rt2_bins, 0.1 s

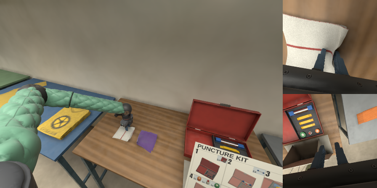R 627 -561 357, 0 0 -100, -4 -100 0, 26. L 653 345 15, 0 0 -100, 100 -10 0, 22. Base. Camera 138 30 758, 77 29 -56, 35 -94 0

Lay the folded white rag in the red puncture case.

0 128 128 128 128 128 128 194 128 128 128 128 129 129 217 128 128 128
